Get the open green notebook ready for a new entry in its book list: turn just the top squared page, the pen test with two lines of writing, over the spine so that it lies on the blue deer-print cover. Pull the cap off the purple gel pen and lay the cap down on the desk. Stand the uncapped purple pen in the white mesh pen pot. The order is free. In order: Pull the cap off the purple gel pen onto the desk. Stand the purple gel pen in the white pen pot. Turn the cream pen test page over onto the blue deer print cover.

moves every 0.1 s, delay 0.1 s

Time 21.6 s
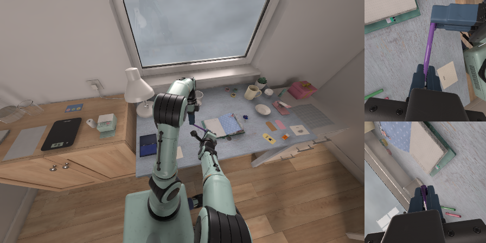C553 R539656346520554582458580458010e518578240 L515648356512592462470467410008e492566311

R512503495 L487496506
R510502496 L490497505
L494498503
hold
hold
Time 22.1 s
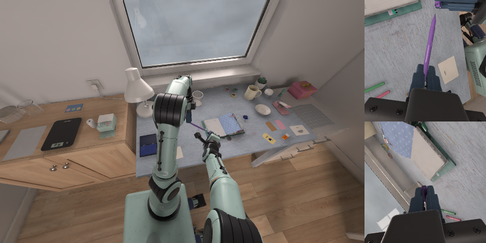C553 R544657344520554582458580458009e523578239 L511647358512592462470467410008e492567311

L499500500
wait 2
R501502499497499500500 L500499503502502502500
R501505497494499501500 L501496506504504503500
R502509494488498502500 L501492511508507506500
R503512491482498503500 L501489516512510509500
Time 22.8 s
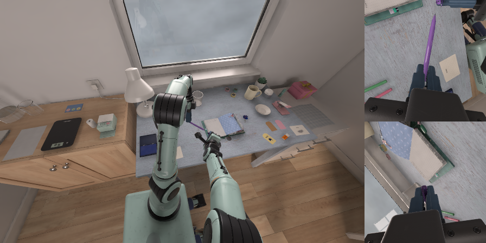C553 R544658344519557580458578454009e523578239 L510646359509593464469469410008e492566311

R504514488478497504500 L501486520515512511500
R504515487476497504500 L502484522517514512500
R505516486475497504500 L502483523517514513500
R504516486474497504500 L502483524517514513500
R503516487474497504500 L502483524517514513500
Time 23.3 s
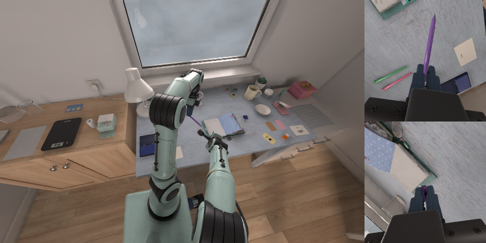C553 R545664339513580559456558431009e517580242 L511640367489598485457482412008e490565309

R503517487474497505500 L502482525517515513500
R502517488474497505500 L503482525517515513500
R502517488475497505500 L503482525517515513500
R502517489475497504500 L504484526518515513500
R502517490476497504500 L504485526518515513500
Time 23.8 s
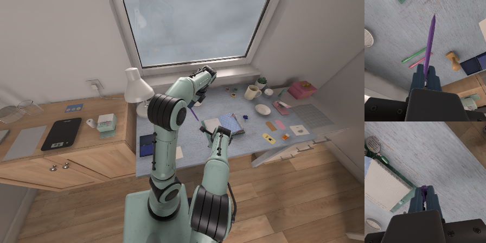C553 R546671334505596527457526414009e517589251 L512633378471595513441493420008e490565307

R502518491478497504500 L504485527518514513500
R501518492482498503500 L505485528517514513500
R500517494489499502500 L506485528517514513500
R499514497494499501500 L505485527517515513500
R500510499 L505485526516514512500
